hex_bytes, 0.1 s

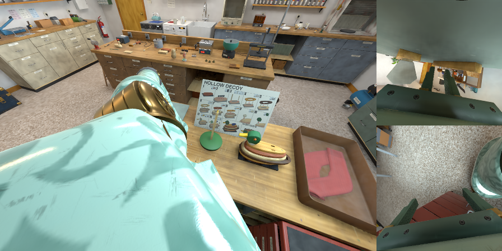R 105 748 -403, -25 89 -38, -25 31 92, 110. L -228 602 386, -88 43 -22, 23 -2 -97, 24. Base. Head 69 48. Camera 1483, 0 75 66, 100 0 0

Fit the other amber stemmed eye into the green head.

8008008008008008000008057FE803800800800FFF800800800800800
